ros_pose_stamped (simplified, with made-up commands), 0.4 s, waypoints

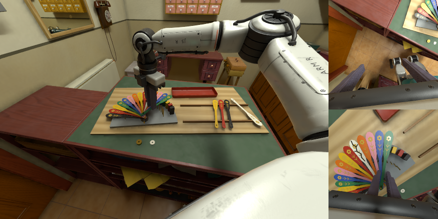R 524 -138 82, 0 0 -100, -93 -36 0, 18. L 382 308 291, 0 0 -100, 0 -100 0, 128. Base. Head -24 44. Camera 145 -33 430, 66 -29 -69, -41 -91 0
right_pose: {position: {x: 0.5244, y: -0.1383, z: 0.0816}, orientation: {x: -0.825, y: 0.565, z: -0.001, w: 0.002}}
right_gripper: {position: 0.0185}
left_pose: {position: {x: 0.3816, y: 0.3083, z: 0.2906}, orientation: {x: 1.000, y: 0.000, z: 0.000, w: 0.000}}
left_gripper: {position: 0.1280}
base: {forward: 0.0000, left: 0.0000, turn_left: 0.000}
head: {pan: -0.417, tilt: 0.768}

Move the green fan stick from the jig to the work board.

right_pose: {position: {x: 0.5242, y: -0.1381, z: 0.0742}, orientation: {x: -0.825, y: 0.565, z: -0.001, w: 0.002}}
right_gripper: {position: 0.0005}
left_pose: {position: {x: 0.3808, y: 0.3093, z: 0.2910}, orientation: {x: 1.000, y: 0.000, z: 0.000, w: 0.000}}
base: {forward: 0.0003, left: 0.0001, turn_left: 0.001}
head: {pan: -0.415, tilt: 0.767}
